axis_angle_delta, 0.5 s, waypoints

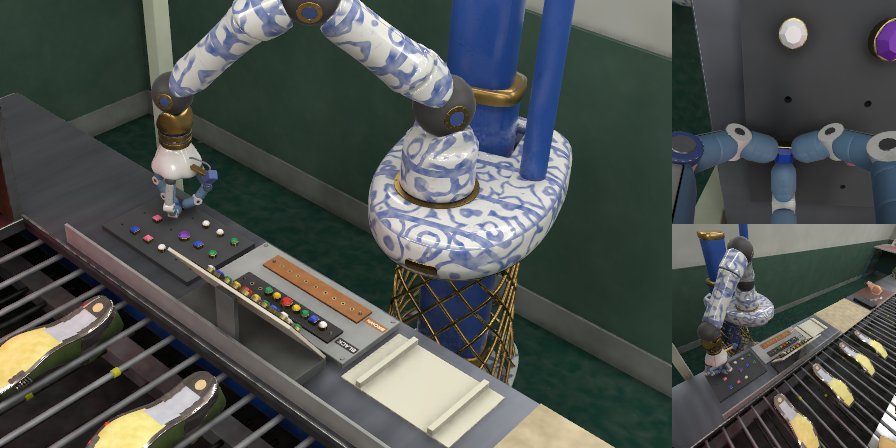R 265 -439 4, -2 -4 -100, 71 -71 2, 12, tips 0 -14 133, 13 8 133, -12 7 133. Base. Camera 1563 471 1068, -75 -34 -57, -42 91 2

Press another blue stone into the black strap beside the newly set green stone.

position: 0.0 0.0 0.6; rotation: -0.74 0.26 -0.62 0.4; gripper: 0.0; thumb: 0.0 0.5 -0.3; index: -0.6 -0.3 -0.4; middle: 0.6 -0.3 -0.3
base: 0.0 0.0 0.0
